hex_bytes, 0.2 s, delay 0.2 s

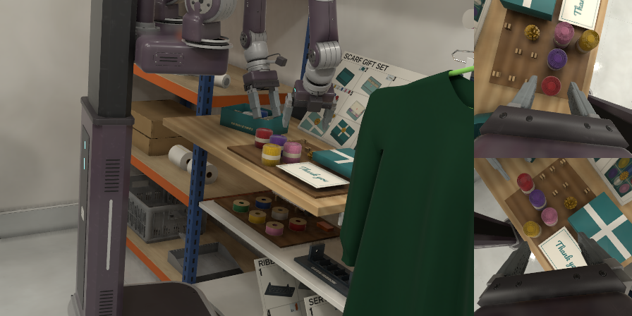R 220 420 1685, -4 87 49, 99 -1 10, 94. L 133 458 1894, 26 89 -36, -81 0 -59, 61. Base. Camera 568, 3 30 95, 99 -10 0

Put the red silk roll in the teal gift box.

8008008008008008000007DB80787380F80C7FF58E800800800
